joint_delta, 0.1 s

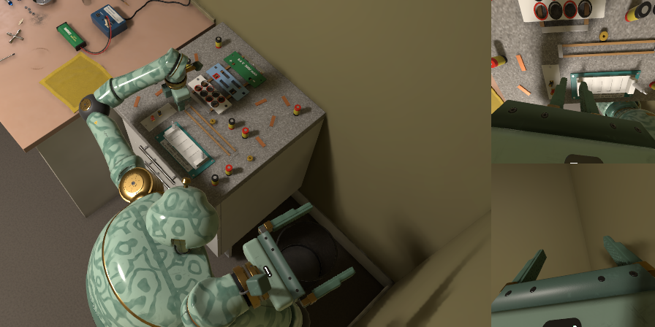R joints 170 10 -17 69 99 -164 -90, 349 -233 745, 99 3 10, 3 -100 -2, 110. L joints 129 100 -81 114 -147 154 -50, 378 511 110, 0 -1 -100, -2 -100 1, 24. Torso joints 122. Base. Camera 95 -380 1508, 24 38 -89, 88 -47 4

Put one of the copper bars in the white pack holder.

R501498503498496500497500 L383542567409536397524500
